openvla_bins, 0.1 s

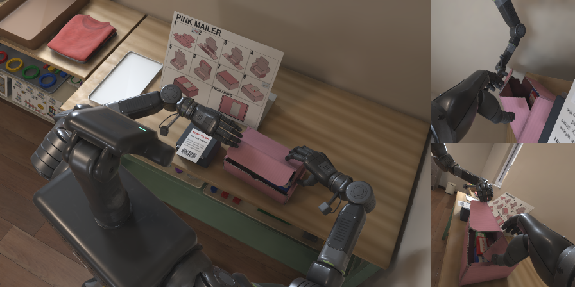R 241 79 1189, -43 14 89, -41 -91 -6, 65, tips 16 7 124, 21 88 125, 4 88 125, -12 88 122, -27 90 109. L 44 -16 1233, 78 40 48, -36 -34 87, 72, tips 15 -4 124, 21 -91 125, 4 -90 125, -12 -89 122, -28 -91 108. Base. Camera 1924, 1 -54 -84

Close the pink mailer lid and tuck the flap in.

128 128 126 118 137 135 179 128 128 128 128 128 128 128 128 128 128 128 128 128 128 128 130 121 133 123 116 128 208 128 128 128 128 128 128 128 128 128 128 128 128 128 127 128 128 128 128
